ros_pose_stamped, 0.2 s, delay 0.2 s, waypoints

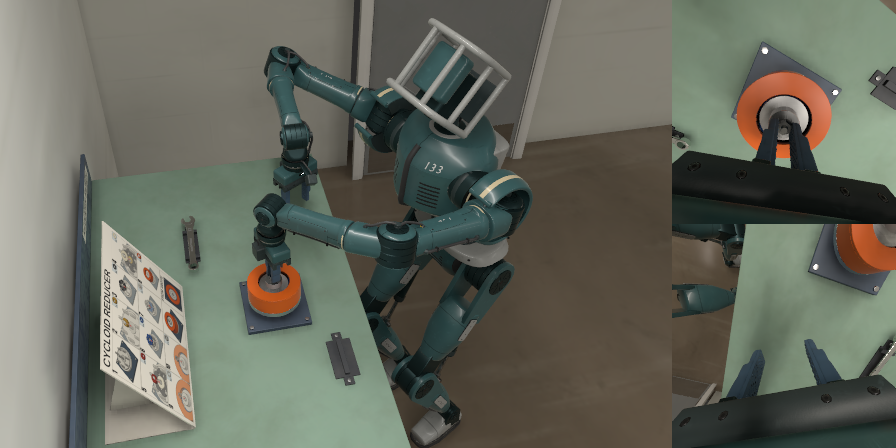R 358 -187 161, 0 0 -100, 98 18 0, 54. L 518 -29 115, 1 0 -100, 8 100 0, 16. Base. Camera 1072 1039 1408, -41 -60 -68, -84 55 3
right_pose: {position: {x: 0.3583, y: -0.1865, z: 0.1606}, orientation: {x: -0.642, y: -0.767, z: 0.001, w: 0.000}}
right_gripper: {position: 0.0543}
left_pose: {position: {x: 0.5185, y: -0.0286, z: 0.1145}, orientation: {x: 0.040, y: 0.999, z: 0.002, w: 0.004}}
left_gripper: {position: 0.0159}
base: {forward: 0.0000, left: 0.0000, turn_left: 0.000}

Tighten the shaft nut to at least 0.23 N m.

right_pose: {position: {x: 0.3581, y: -0.1867, z: 0.1608}, orientation: {x: -0.645, y: -0.764, z: -0.002, w: -0.002}}
left_pose: {position: {x: 0.5171, y: -0.0293, z: 0.1141}, orientation: {x: 0.264, y: 0.965, z: 0.005, w: 0.001}}
left_gripper: {position: 0.0000}
base: {forward: -0.0003, left: -0.0002, turn_left: 0.001}
